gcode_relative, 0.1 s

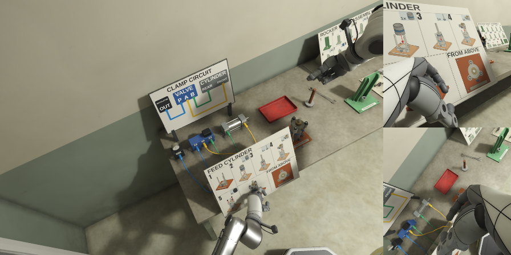R 564 -386 1342, 53 62 -58, 5 -70 -71, 12, tips 16 30 122, 18 71 123, 7 47 80, -11 43 71. L 487 -88 874, -13 -62 -78, -77 56 -31, 11, tips 16 -31 122, 18 -70 123, 7 -47 80, -11 -43 71. Base. Camera 374 256 1990, 49 -31 -82, -71 -68 -17

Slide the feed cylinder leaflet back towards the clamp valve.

T1 G91 G1 X0.0 Y0.0 Z0.0 A0.0 B0.0 C0.0 S12.5
T2 G91 G1 X3.3 Y-1.2 Z-2.5 A0.0 B0.0 C0.0 S12.0
